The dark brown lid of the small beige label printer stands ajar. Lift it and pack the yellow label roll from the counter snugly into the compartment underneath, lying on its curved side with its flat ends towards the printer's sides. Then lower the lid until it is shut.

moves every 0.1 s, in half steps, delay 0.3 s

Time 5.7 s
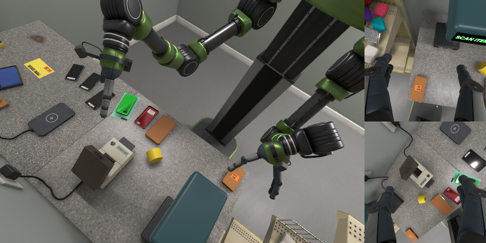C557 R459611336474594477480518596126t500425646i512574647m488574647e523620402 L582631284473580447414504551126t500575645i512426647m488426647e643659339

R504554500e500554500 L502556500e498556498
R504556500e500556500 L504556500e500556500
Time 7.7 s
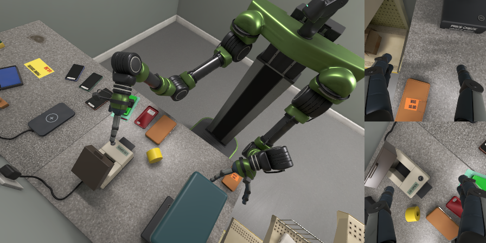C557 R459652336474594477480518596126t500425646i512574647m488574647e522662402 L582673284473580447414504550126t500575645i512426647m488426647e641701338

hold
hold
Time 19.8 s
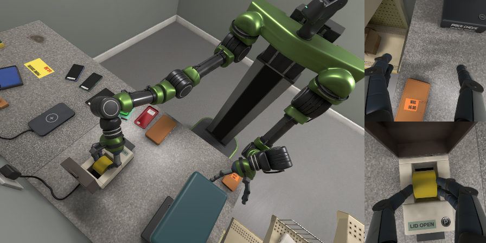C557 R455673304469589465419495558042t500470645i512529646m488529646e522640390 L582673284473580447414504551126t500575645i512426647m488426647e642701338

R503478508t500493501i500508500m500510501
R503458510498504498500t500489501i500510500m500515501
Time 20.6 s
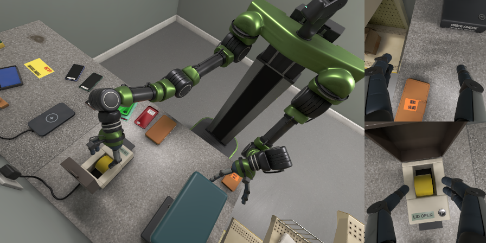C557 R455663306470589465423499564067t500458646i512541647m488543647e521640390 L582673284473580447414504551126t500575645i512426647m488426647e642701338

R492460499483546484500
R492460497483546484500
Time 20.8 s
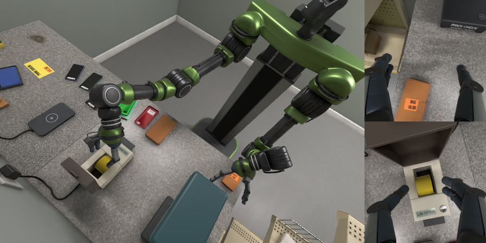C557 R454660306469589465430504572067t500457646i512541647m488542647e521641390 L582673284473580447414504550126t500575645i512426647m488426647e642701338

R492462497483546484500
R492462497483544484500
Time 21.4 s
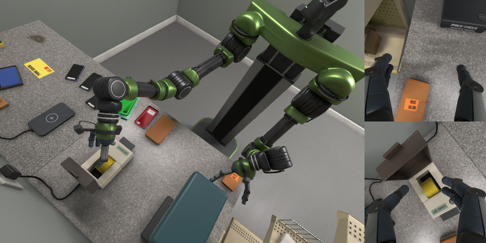C557 R452651305468588466463522590067t500457646i512541647m488542647e522644391 L582673284473580447414504551126t500575645i512426647m488426647e642701338

R491464493481546486500
R487468485483544486500
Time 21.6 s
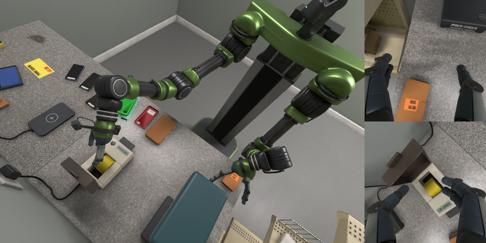C557 R451648305468588466476527593067t500457646i512541647m488542647e522644390 L582673284473580447414504551126t500575645i512426647m488426647e642701338

R483478472483542486500
R478488456485540486500
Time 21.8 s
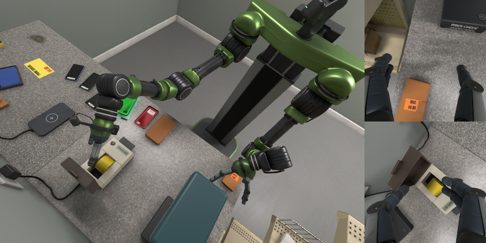C557 R450645304467588465489533594067t500457646i512541647m488542647e523644390 L582673284473580447414504551126t500575645i512426647m488426647e642701338

R476498443485538488500
R474510441487534489500
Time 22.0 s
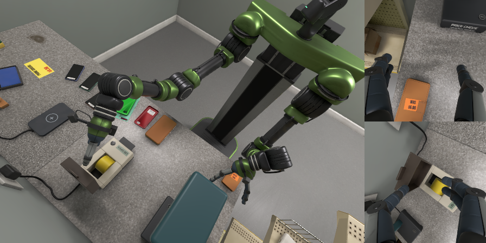C557 R448643302467588466501537593067t500457646i512541647m488542647e524643389 L582673284473580447414504551126t500575645i512426647m488426647e642701338

R479524448489526493500
R484540462492518495500
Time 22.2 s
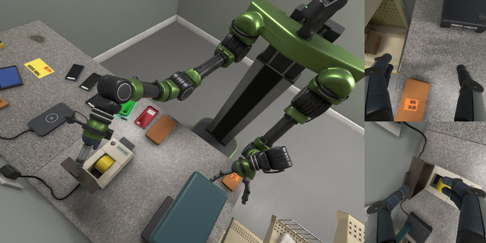C557 R446643298466588466513540591067t500457646i512541647m488542647e524639387 L582673284473580447414504550126t500575645i512426647m488426647e642701338

R490556477
R498556496
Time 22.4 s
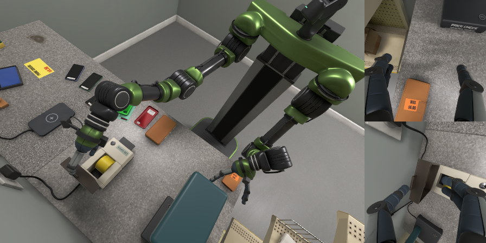C557 R444645292466588466523543587067t500457646i512541647m488541647e525634385 L582673284473580447414504551126t500575645i512426647m488426647e642701338

R509544513500502498500
R521522532504498498500
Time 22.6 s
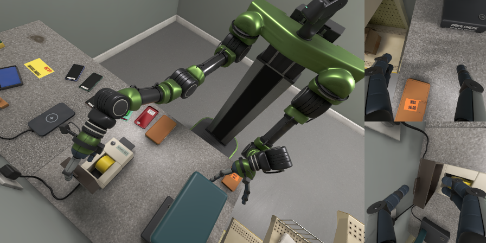C557 R443648291466587466525544586067t500457646i512541647m488541647e525632384 L582673284473580447414504551126t500575645i512426647m488426647e642701338

R535502552506496497500
R546496567511494495500
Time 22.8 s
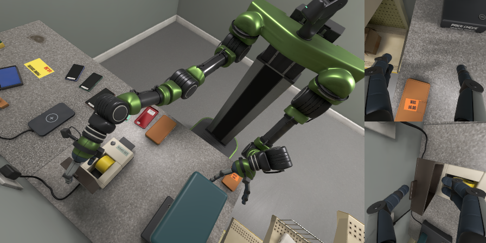C557 R443653291466587466526544586067t500457646i512541647m488541647e526635384 L582673284473580447414504551126t500575645i512426647m488426647e642701338

R551498577511494495500
R552506580513492495500t500501500
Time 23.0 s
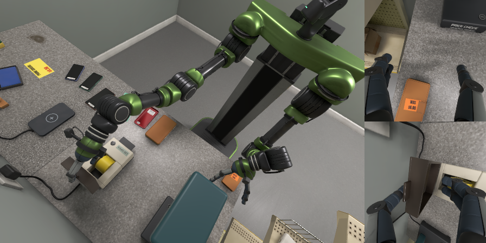C557 R445653294467588467526542587067t500457646i512541647m488541647e526641385 L582673284473580447414504551126t500575645i512426647m488426647e642701338

R552518580513492495500
R549530575513492493500
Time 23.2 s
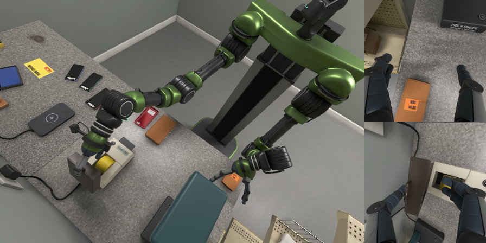C557 R449653300468589468525540588067t500457646i512541647m488541647e527648387 L582673284473580447414504551126t500575645i512426647m488426647e642701338

R545544571513492493500
R540552562511492493500
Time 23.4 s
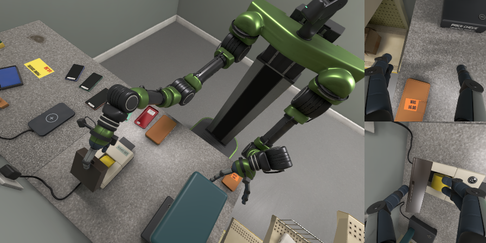C557 R453654306470591471523537590067t500457646i512541647m488541647e528654389 L582673284473580447414504551126t500575645i512426647m488426647e642701338

R535558554511492493500
R528556543509494493500
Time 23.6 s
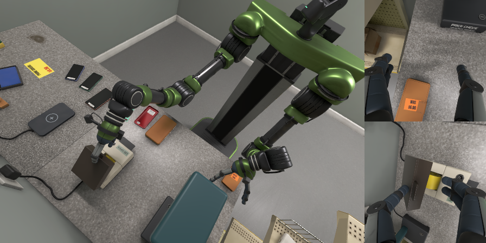C557 R456657312472592473522534592067t500457646i512541647m488541647e529660392 L582673284473580447414504551126t500575645i512426647m488426647e642701338

R519546530509496495500
R512536517
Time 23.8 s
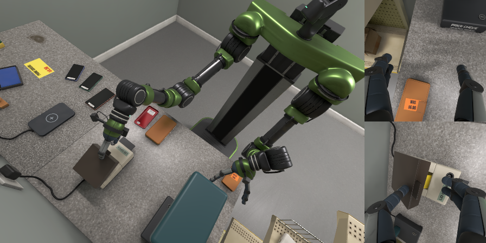C557 R459662316474593475520531593067t500458646i512541647m488541647e530665394 L582673284473580447414504551126t500575645i512426647m488426647e642701338

R509528509
R505524507
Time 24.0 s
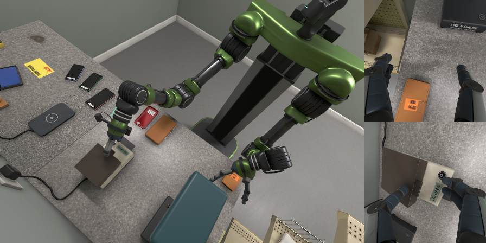C557 R461666319476594477520528594066t500458646i512541647m488541647e531668396 L582673284473580447414504551126t500575645i512426647m488426647e642701338

R506526505
R504526502
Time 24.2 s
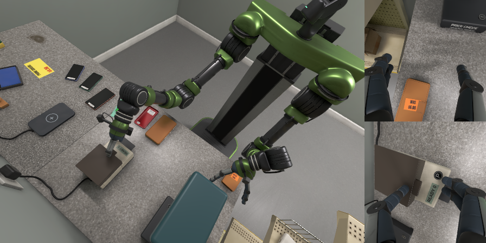C557 R461668320476594477519527594067t500457646i512541647m488541647e532669396 L582673284473580447414504551126t500575645i512426647m488426647e642701338

hold
R502524498t500504500
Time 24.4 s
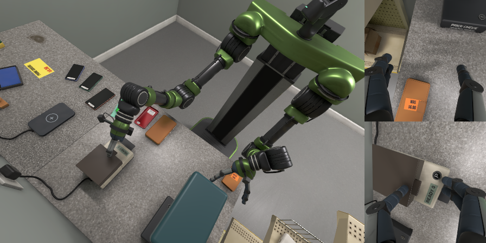C557 R462669320476594477519528594069t500455645i512541647m488541647e532670397 L582673284473580447414504551126t500575645i512426647m488426647e642701338

Rt500506501
hold
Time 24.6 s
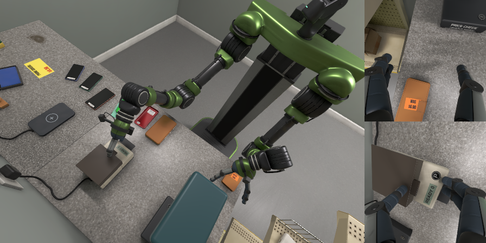C557 R462669321475594476520529594070t500454645i512541647m488541647e532671398 L582673284473580447414504551126t500575645i512426647m488426647e642701338

Rt500507501
R502520498t500502501i500506500m500505500
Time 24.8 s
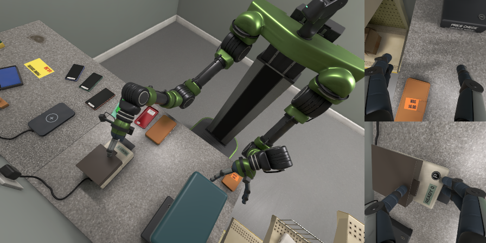C557 R462670321475594475519530593070t500454645i512541647m488541647e532672398 L582673284473580447414504551126t500575645i512426647m488426647e642701338

R502508498t500492501i500514500m500514500
R504494500t500484501i500521500m500522500
R508466505t500469499i500525500m500526500
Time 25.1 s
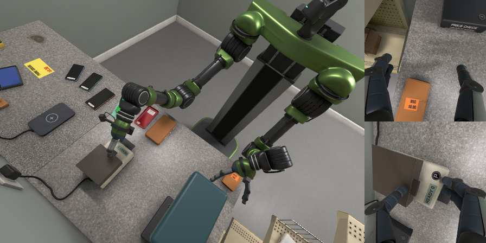C557 R462669321475594475519530593070t500454645i512541647m488542647e532672398 L582673284473580447414504551126t500575645i512426647m488426647e642701338

R513436513t500470497i500521500m500520500
R527410535t500482497m500512499
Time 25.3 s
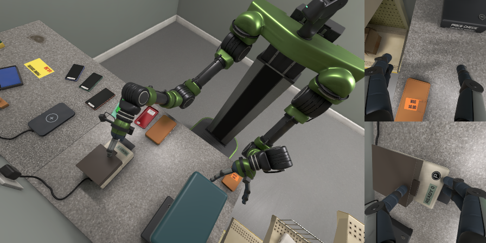C557 R462670321476594475519530594081t500451646i512549647m488549647e532671398 L582673284473580447414504550126t500575645i512426647m488426647e642701338

R541404556t500497499
R547412567t500504502i500501500 L504498502
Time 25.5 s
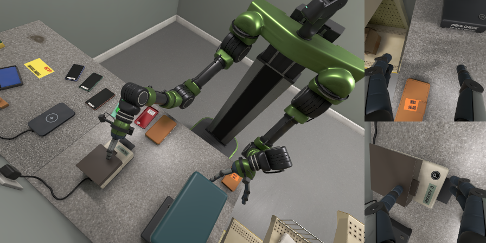C557 R462668321477595477519528594116t500432646i512565647m488566647e531669396 L582674284473580447414504550126t500575645i512426647m488426647e642701338

R546426565
R535446552t500502501 L502500500
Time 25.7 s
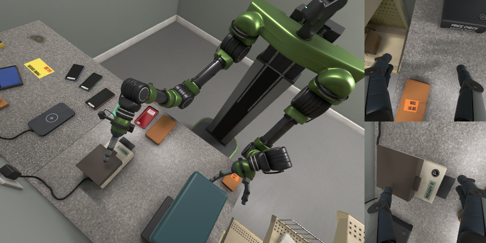C557 R464661323477595478519527594126t500420644i512574647m488573647e530668396 L582673284473580447414504550126t500575645i512426647m488426647e642701338

R526460537
R516476522
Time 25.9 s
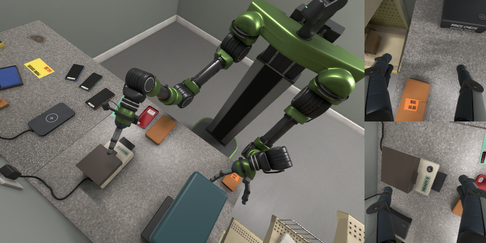C557 R468654329476595478519527594126t500423645i512574647m488574646e530668397 L582673284473580447414504551126t500575645i512426647m488426647e642701338

hold
hold
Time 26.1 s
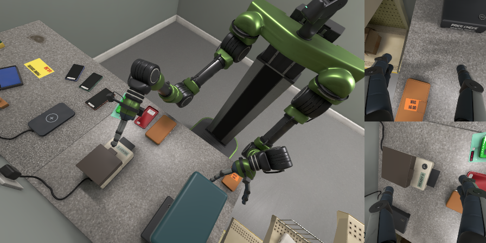C557 R470649333476595478519527594126t500424646i512574647m488574646e529668397 L582673284473580447414504551126t500575645i512426647m488426647e642701338

hold
hold
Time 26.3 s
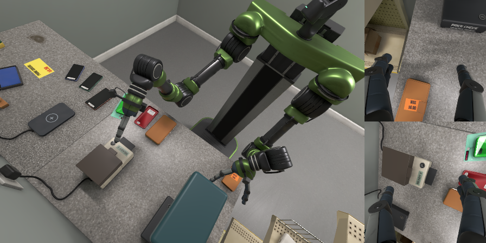C557 R472648334476595478519527594126t500425646i512574647m488574646e529667397 L582673284473580447414504551126t500575645i512426647m488426647e642701338

hold
hold
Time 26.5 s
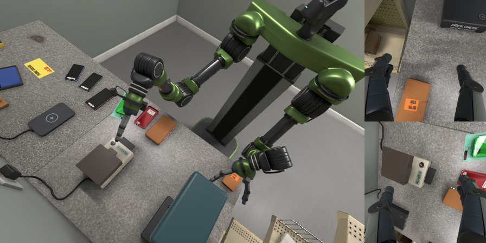C557 R472647335477595478519527594126t500425646i512574647m488574646e529667398 L582673284473580447414504551126t500575645i512426647m488426647e642701338

R500498500
hold
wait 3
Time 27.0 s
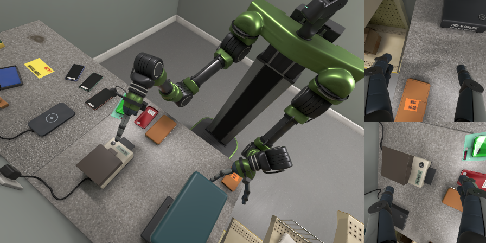C557 R472647335477595478519527594126t500425646i512574647m488574646e529667397 L582673284473580447414504551126t500575645i512426647m488426647e642701338

hold
hold
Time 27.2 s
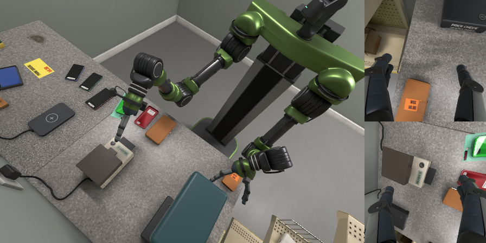C557 R471647335477595478519527594126t500425646i512574647m488574646e529667397 L582673284473580447414504551126t500575645i512426647m488426647e642701338

hold
hold
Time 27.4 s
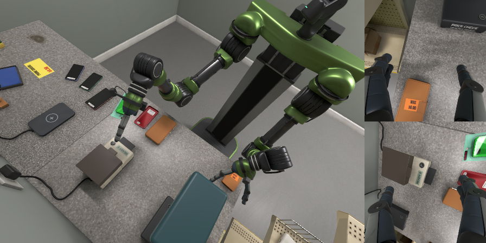C557 R471647335477595478519527594126t500425646i512574647m488574646e529667397 L582673284473580447414504551126t500575645i512426647m488426647e642701338

hold
hold
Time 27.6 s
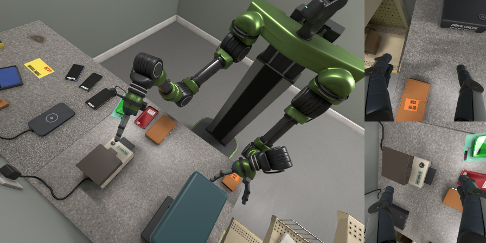C557 R471647334477595478519527594126t500425646i512574647m488574646e529667397 L582673284473580447414504551126t500575645i512426647m488426647e642701338

hold
hold
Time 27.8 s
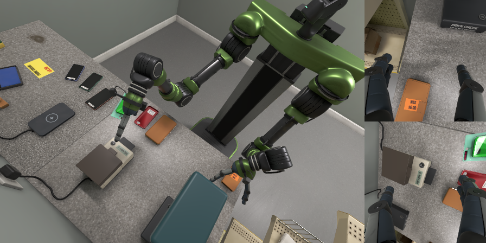C557 R471647334477595478519527594126t500425646i512574647m488574646e529667397 L582673284473580447414504551126t500575645i512426647m488426647e642701338

done
